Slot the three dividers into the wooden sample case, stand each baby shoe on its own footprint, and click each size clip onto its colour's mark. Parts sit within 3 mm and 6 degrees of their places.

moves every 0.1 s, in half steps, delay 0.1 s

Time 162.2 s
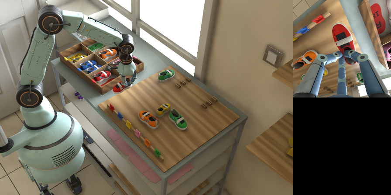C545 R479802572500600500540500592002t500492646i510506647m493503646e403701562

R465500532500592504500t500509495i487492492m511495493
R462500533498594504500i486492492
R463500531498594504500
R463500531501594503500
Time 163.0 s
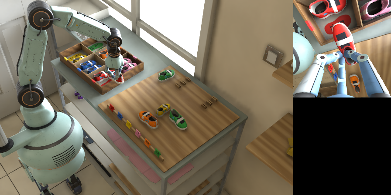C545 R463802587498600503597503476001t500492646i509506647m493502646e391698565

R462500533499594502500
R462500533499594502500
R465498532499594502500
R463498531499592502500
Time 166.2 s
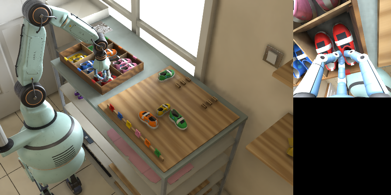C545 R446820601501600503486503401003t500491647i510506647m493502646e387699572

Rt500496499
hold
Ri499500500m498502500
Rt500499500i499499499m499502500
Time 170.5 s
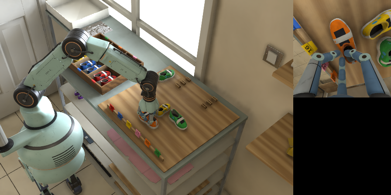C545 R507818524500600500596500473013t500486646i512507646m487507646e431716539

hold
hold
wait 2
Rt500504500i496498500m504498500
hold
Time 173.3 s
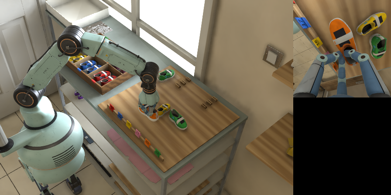C545 R507804524500600500596500473002t500492646i511506647m494502646e427712540

R475486557502520501500
R464494578501528503500
R455498596501534503500
R449500609500536500500
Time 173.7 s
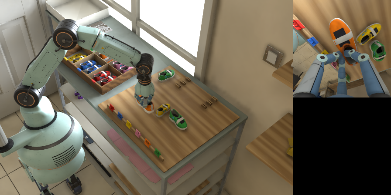C545 R501802538500600500590500457002t500492646i511506647m494502646e422708546

R446500611500538500500t500508496i489494494m510495494
R444500615502540501500t500509495i488493493m512494493
R447500614504540502500i487493492m512494492
R447500614502538501500
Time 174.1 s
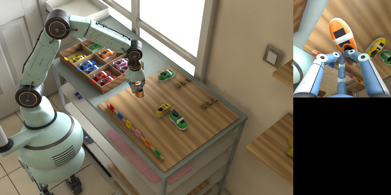C545 R489802563500600501574500433002t500492646i511506646m494502646e412704557

R448498612501538503500
R447498614502540501500
R448500612502540501500
R448500612502540501500
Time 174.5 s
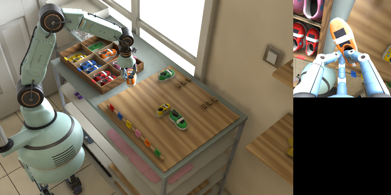C545 R478802588500600501551501414001t500492646i510506646m494502646e403702566

R447500614502540501500
R448500612502538501500
R447498614502538501500
R449498613502540501500
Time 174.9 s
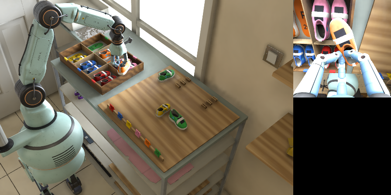C545 R466802613501600501524501403001t500492646i510506646m494502646e397703575

R449500613502540501500
R448502611502538501500
R454500600502534501500
R462500582502528501500
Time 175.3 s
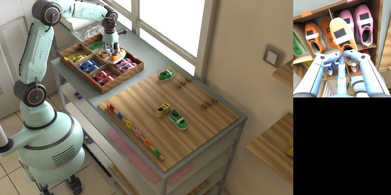C545 R455802638501600501495501400001t500492646i510506646m494502646e393707584

R475508557502520501500
R482512536502514501500t500507496i489494494m510495494
R490510520502508501500t500506497i491495495m509496495
R496506509
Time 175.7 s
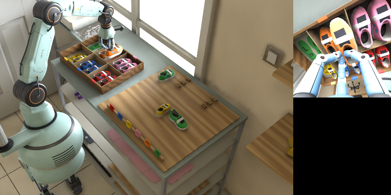C545 R450804649501600502481502402002t500492646i510506646m494502646e393710590

hold
hold
hold
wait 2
R502504501503500499500
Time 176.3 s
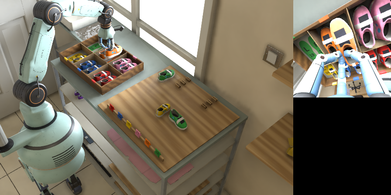C545 R450804650500600502481502402002t500492646i511506646m494502646e393711591

R502512501505498498500
R500532500
R500548500
R500552500
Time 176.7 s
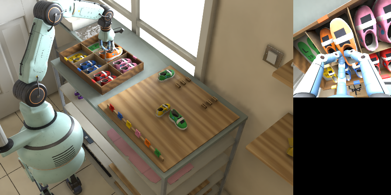C545 R450809650501600505481505402002t500492646i511506646m494502646e393711591

R500546500
R498532499
R500518500
R500508500
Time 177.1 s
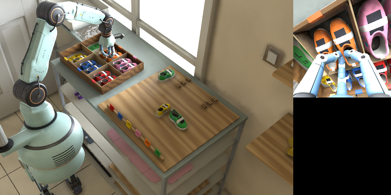C545 R450818650501600505481505402002t500492646i511506646m494502646e395714594

R500504500
hold
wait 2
Rt500505497i492496496m507497496
Rt500501499i496498498m502500498
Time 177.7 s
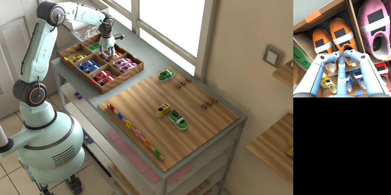C545 R450819650501600505481505402002t500492646i511506646m494502646e395714594

Rt500496500i500500499m496504500
Rt500495500i501501500m495505500
Rt500494500i501501500m494505501
Rm495504501
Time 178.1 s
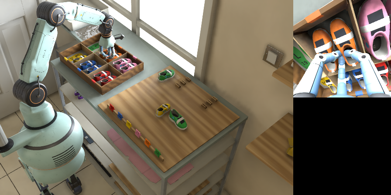C545 R450819650501600505481505402007t500489646i512507646m491504646e395714594

R500494500t500499500m497502501
R500482500m500501500
R500466500m501500500
R501452498m501499500
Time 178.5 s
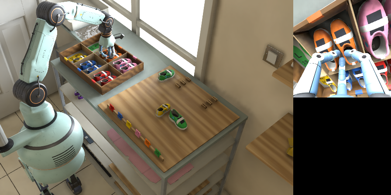C545 R450817650501600505481505402013t500486646i512507646m487508647e395714593

R509448495
R520454490
R543470481500502500500
R566488470
